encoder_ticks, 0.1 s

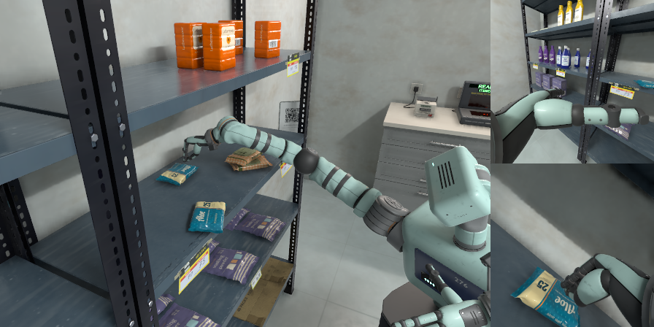R joints 124 98 -86 50 87 -69 57, 592 -722 1119, 35 -22 -91, 52 -76 38, 0, tips 11 38 100, 20 41 105, 3 40 105. L joints 96 84 -31 144 99 -77 140, 430 73 1074, 14 -76 -63, -99 -10 -10, 81, tips 80 18 70, 21 -117 86, 3 -117 96. Torso joints 107. Camera 928 311 1592, -44 -79 -42, -88 48 0
3460,3159,1074,2619,3042,1261,2702,0,11,38,100,20,41,105,3,40,105,3142,3004,1694,3689,3174,1169,3638,81,80,18,70,21,-117,86,3,-117,96,107

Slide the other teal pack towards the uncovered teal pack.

3460,3158,1074,2619,3042,1261,2702,0,9,38,101,21,40,105,3,41,105,3142,3004,1694,3689,3174,1170,3638,81,90,14,57,22,-116,86,3,-116,96,107
